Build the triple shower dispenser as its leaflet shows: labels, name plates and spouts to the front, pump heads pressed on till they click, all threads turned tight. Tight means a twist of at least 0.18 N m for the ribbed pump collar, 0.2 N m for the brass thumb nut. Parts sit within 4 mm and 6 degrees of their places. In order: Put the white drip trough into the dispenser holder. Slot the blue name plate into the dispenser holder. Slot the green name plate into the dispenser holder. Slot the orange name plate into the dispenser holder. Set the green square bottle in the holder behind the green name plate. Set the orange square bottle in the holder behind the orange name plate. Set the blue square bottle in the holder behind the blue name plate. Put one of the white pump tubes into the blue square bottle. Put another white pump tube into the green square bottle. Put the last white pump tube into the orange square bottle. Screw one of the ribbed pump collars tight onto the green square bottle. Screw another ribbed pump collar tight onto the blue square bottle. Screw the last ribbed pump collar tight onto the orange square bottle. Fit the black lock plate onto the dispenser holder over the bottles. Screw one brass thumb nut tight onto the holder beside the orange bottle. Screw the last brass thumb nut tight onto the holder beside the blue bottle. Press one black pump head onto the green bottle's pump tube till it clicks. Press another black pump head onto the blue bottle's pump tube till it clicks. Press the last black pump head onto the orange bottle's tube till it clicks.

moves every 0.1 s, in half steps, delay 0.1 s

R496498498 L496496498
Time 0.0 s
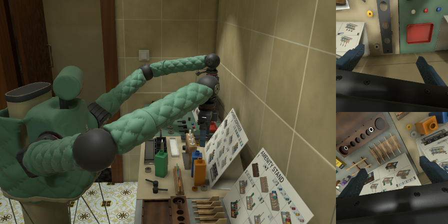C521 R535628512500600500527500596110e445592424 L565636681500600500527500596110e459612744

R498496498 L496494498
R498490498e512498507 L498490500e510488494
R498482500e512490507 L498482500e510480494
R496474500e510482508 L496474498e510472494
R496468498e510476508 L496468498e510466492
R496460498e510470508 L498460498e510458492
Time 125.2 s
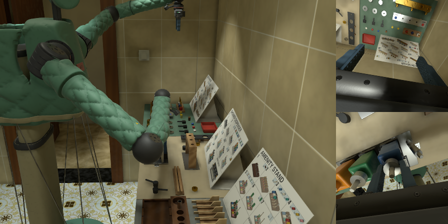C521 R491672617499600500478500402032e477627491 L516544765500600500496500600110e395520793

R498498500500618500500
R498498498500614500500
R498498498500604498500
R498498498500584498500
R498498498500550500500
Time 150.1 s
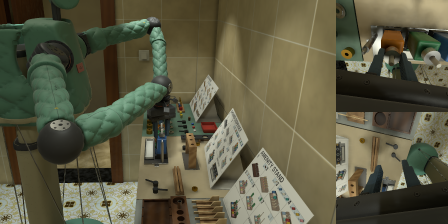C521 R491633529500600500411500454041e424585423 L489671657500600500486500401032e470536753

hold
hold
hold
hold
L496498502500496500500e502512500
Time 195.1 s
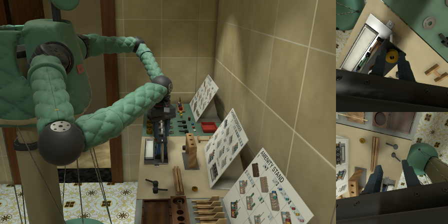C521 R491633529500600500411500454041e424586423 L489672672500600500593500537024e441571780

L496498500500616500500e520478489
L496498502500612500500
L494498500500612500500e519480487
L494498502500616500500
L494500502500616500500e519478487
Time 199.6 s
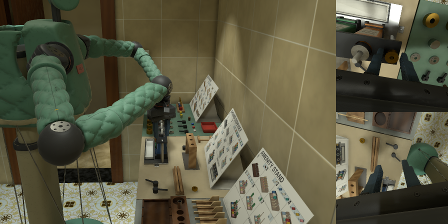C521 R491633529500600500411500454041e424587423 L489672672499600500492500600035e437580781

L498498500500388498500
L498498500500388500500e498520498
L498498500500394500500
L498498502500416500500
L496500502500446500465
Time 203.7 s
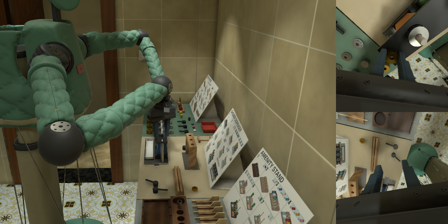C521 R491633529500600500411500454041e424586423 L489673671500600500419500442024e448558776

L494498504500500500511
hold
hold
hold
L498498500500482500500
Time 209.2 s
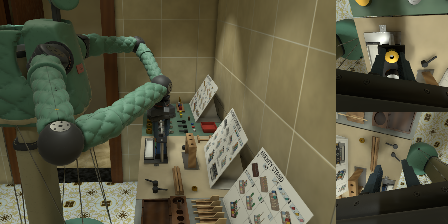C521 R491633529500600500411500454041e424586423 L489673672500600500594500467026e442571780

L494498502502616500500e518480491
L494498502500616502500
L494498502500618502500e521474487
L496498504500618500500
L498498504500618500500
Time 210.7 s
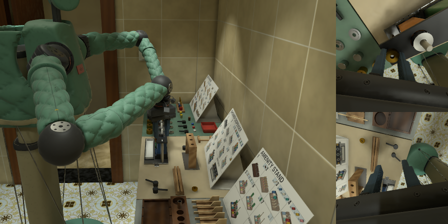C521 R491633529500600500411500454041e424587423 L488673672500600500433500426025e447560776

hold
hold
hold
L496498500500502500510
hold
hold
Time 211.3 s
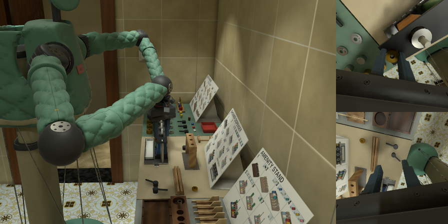C521 R491633529500600500411500454041e424587423 L488673672500600500427500432026e448559776

hold
R506510504500486500500 L498482500
R524532507500460500500 L498456502e500476498
R541552512500436500500 L498434506500496500500
R551566514500418500500 L499422516500490500500
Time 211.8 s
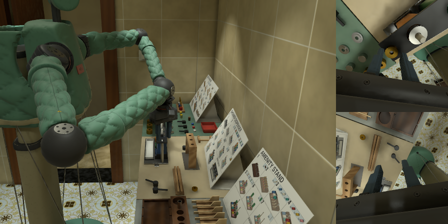C521 R495637530500600500421500438041e426588424 L488667672500600500426500432035e447557777

R553572516500412500500 L496424538500476500500
R555576515500408500500e544534532 L491426570500460500500
R553574516500410498500 L489436597500450500500
R553574518500410498500 L487440607500446500500
R553578516500408498500 L487446611500446500500e384502550
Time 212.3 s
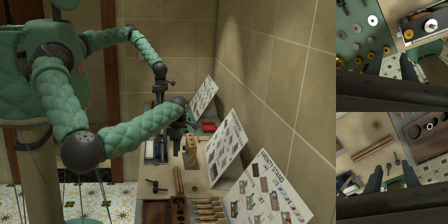C521 R509657534499600500489500401041e435597430 L487649688500600500451500413035e428551788

R555576513500410498500 L489450609500446500500e392504539
R555578513500408498500 L491450611502444500500
R555576511500410498500 L491452609502446502500
R551580512500410500500 L489458609502446502500
R547578510502412498500 L489460605500448500500
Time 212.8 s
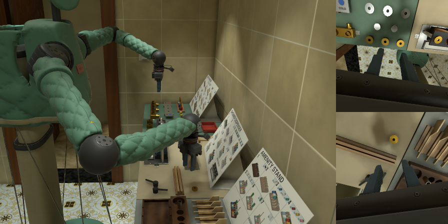C521 R524678538499600500565500424041e444604439 L485637717500600500498500400035e395554799

R536574508502424498500 L488472595500454500500
R522566503500446498500 L490488579502462500500
R510546502500470498500 L494498550502474500500
R502522496500488500500e513504511 L497500522502488500500
hold
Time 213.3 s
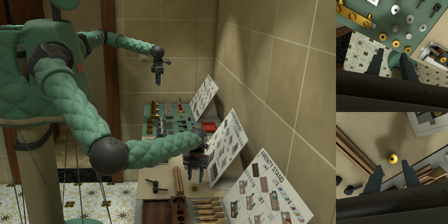C521 R531694539500600500594500465041e450610446 L483633737500600500531500405035e375560802

hold
hold
hold
hold
R496496496 L498496496
L500496494
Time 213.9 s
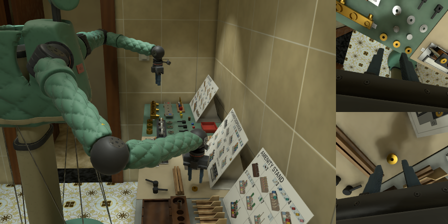C521 R531694539500600500594500465041e451609446 L483633737500600500531500405035e375560802

hold
hold
hold
R498516498
R498534498
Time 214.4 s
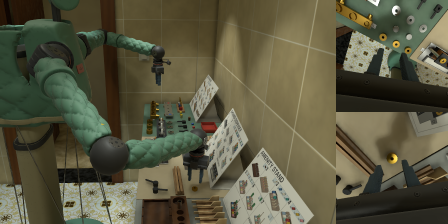C521 R530695539500600500594500465041e450609446 L483633737500600500531500405035e375560802

R498544498
R498538500
R498534500500500498500
R498530498500500498460
R498516498
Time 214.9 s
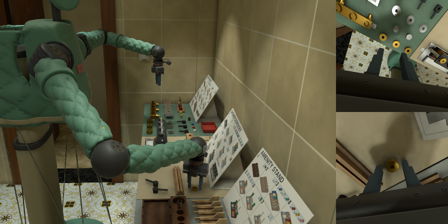C521 R530705539500600499594500465041e450613448 L483633737500600500531500405035e375560802

R498506498
hold
R498494498502498500500
R496474500502492500500 L498496498
R494452506500482500500
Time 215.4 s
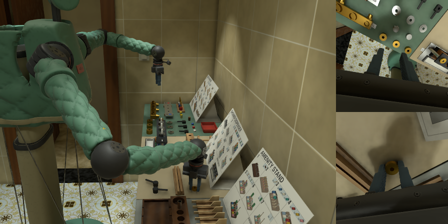C521 R530706539500600500594500466026e450614448 L483633737500600500531500405035e375560802

R483436525500454500500
R470434545500428500500
R459434560500410500500
R455436566500404500500
R457442568500404500500e539474520
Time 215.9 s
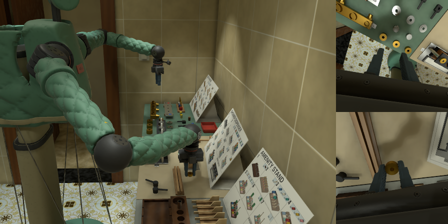C521 R524691549501600500598499521026e453608447 L483633737500600500531500405035e375560802

R455444570500402502500
R455442570500400502500
R453444568500402500500
R453446568500404500500
R451446572500402502500
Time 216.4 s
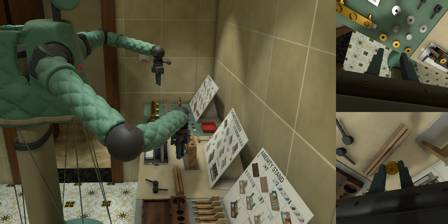C521 R512677568501600500545500589026e462601452 L483633737500600500531500405035e375560802

R451448572500404502500
R453448572500404500500e554472547
R451448574500400500500
R451450574500402500500
R449456572500404502500
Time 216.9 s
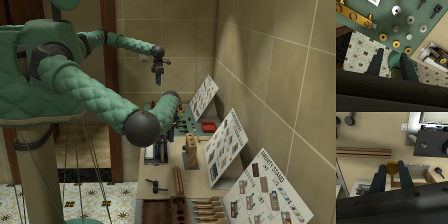C521 R501664587500600500460500592026e475594463 L483633737500600500531500405035e375560802

R451462570500408502500
R463488554500428500500
R476512535500452500500
R489516515502478500500
R494506502
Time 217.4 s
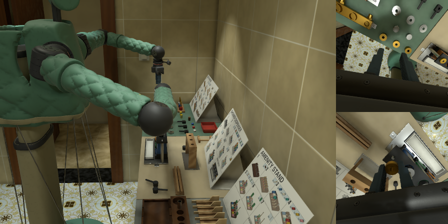C521 R491660602500600499413500550026e485591476 L483633737500600500531500405035e376560802

hold
R498498498500500500500
hold
R498500500
R498514498
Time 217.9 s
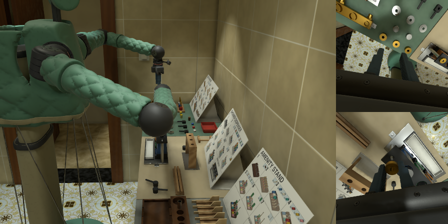C521 R491661602500600500413500549026e485591476 L483633737500600500531500405035e375560802

R498530498
R498538498502500500500
R498534498502500498500
R500524498502500498500
R498514498
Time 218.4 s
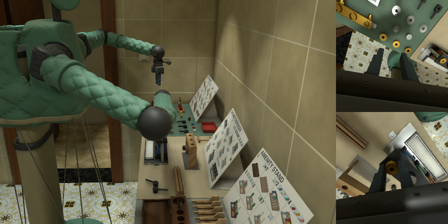C521 R491669602500600501413500549026e484595477 L483633737500600500531500405035e376560802

R498508498
R498506498
R498504498
R498500498
hold
hold
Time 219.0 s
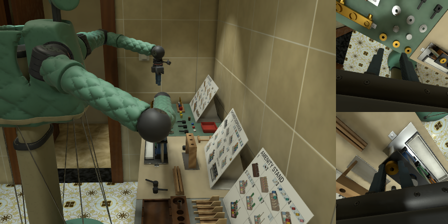C521 R491671602500600501413500549026e484597477 L483633737500600500531500405035e376560802

R498498498500536500500
R498500498500572500500
R498500498500596500500
R498500498502608500500
R498500498502616500500
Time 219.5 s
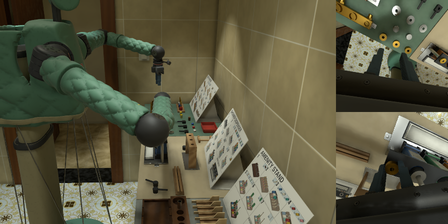C521 R491671602501600500448500586026e482601476 L483633737500600500531500405035e376560802

R498500498500616500500
R498500498500616500500
R498500498500616500500
R498500498500614500500
R498500498500614500500
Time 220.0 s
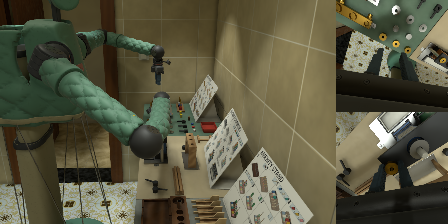C521 R491671602501600499547500588026e477613477 L483633737500600500531500405035e376560802

R498500498500616498500
R498500498500618498500
R498500498502616500500
R498500498502616500500
R498500498500616500500
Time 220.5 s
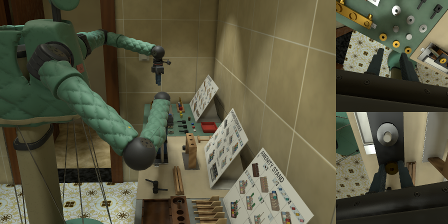C521 R491672602500600499600500505026e471625478 L483633737500600500531500405035e376560802

R498500498500616500500
R498500500500616500500
R498500500500616500500
R498500498500616498500
R498500498500612500500
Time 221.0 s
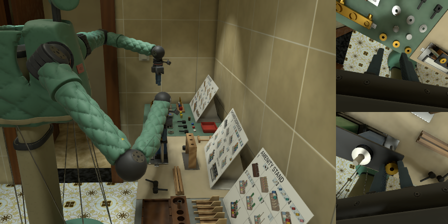C521 R491672602499600499555500417024e462639482 L483633737500600500531500405035e376560802

R500500498500600500500e496508508
R500500498500584498500e528460491
R500500498500548500500e533456488
R500500498500518500500
hold
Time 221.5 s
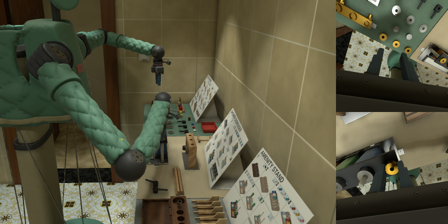C521 R491672602498600500490500400024e462639481 L483633737500600500531500405035e376560802

hold
R500500498500500498511
hold
hold
hold
R498498498500492500500
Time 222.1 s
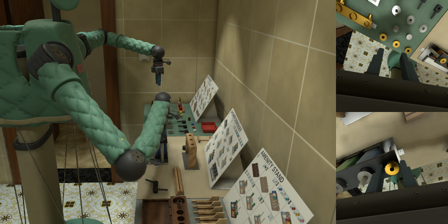C521 R491672602499600500489500401035e462639481 L483633737500600500531500405035e376560802

R496496498500462500500
R498496498500428500500
R498496496500402500500
R498496498502390500500
R498496498502386500500
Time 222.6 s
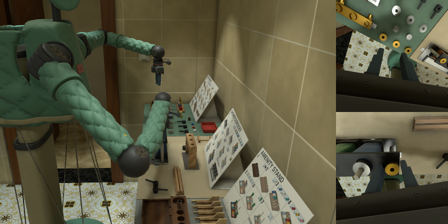C521 R491672602499600499534499406035e466633480 L483633737500600500531500405035e376560802

R500496498502382500500
R498498498500382500500
R498498498500382500500
R498496498502384500500
R500496498502382500500
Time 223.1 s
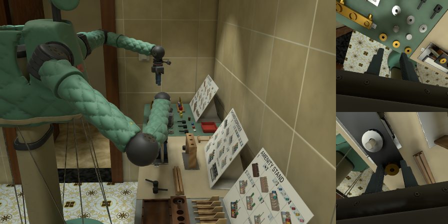C521 R491672602500600499598500482035e474620478 L483633737500600500531500405035e376560802

R498496498500382500500
R498496498500382500500
R498496498500382502500
R498498498500384502500
R498498498500384500500
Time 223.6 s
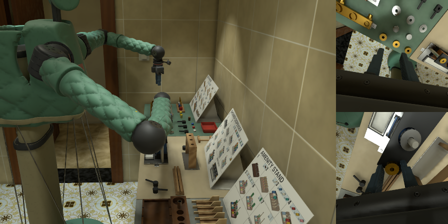C521 R491672602501600500563500578035e480607477 L483633737500600500531500405035e376560802

R498496498500384500500e524452509
R498496498500382500500
R498496498500382502500
R498498498500384502500
R498496498500388500500
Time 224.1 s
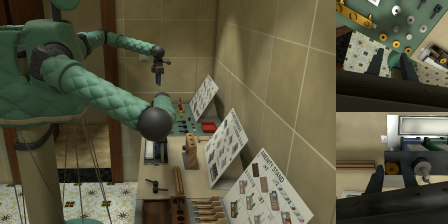C521 R491672602501600500473500596035e485595478 L483633737500600500531500405035e376560802

R498496498500406500500
R498498498500436500465
R498498498500466500500
hold
R498496498500498500500
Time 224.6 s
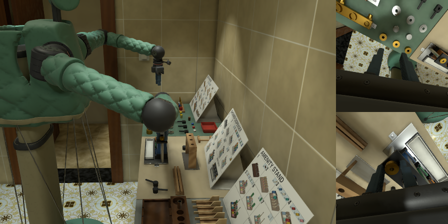C521 R491672602500600500411500546027e487588479 L483633737500600500531500405035e376560802

R498496498500506500500
R498496498500538500500
R498496498500574500500
R498496498500598500500
R498496498500610500500
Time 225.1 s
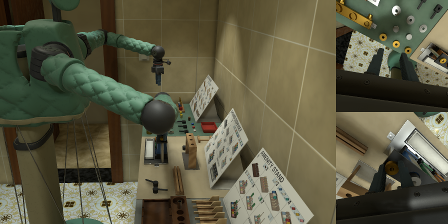C521 R491672602500600500426500567026e486591478 L483633737500600500531500405035e375560802

R498496498500616500500e488538501
R498496498500620500500
R498496498500622500500
R498496498500620500500
R498496498502620500500
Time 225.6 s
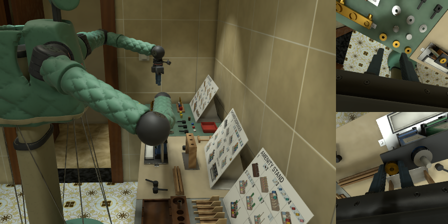C521 R491672602500600500520500598026e482601477 L483633737500600500531500405035e375560802

R498498500502622500500
R498498500500620500500
R498498500500620500500
R498498500500622500500
R498498500500622498500
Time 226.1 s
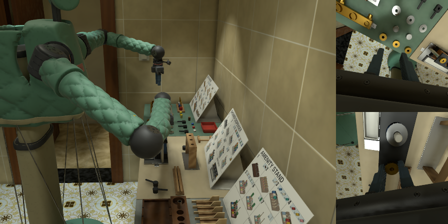C521 R491672602500600500592500539026e476614477 L483633737500600500531500405035e375560802

R498498500500622498500
R498498500502620500500e478546511
R500498500502620500500
R500498500500620498500
R500498500500622498500
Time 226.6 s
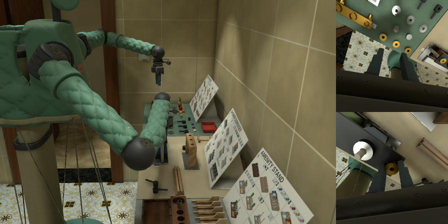C521 R491672602500600500570500428026e470626478 L483633737500600500531500405035e376560802

R500498500502622498500
R500498500502622498500
R500498498500620500500
R500498498500622500500
R500498498500620500500
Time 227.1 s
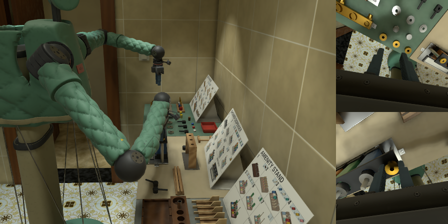C521 R491672602500600500469499405026e461641482 L483633737500600500531500405035e376560802

R500498498500608498500e493516512
R500498498500590498500e518478495
R500498498500554500500
Re510492502
hold
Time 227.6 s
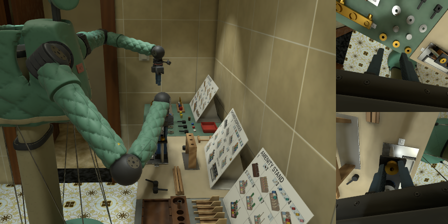C521 R491672602500600500408499460026e458645484 L483633737500600500531500405035e376560802

hold
R500498498500500500510
R498498498500500500509
hold
R498498498
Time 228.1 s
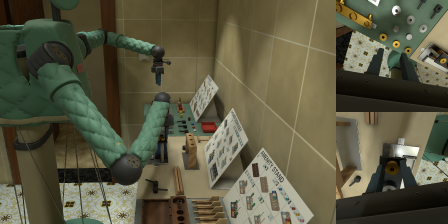C521 R491672602500600500407499463036e458645484 L483633737500600500531500405035e376560802

R498498498500494498500
R498498498500466498500
R496496498500434500500
R498496498500406500500
R498498498500390500500
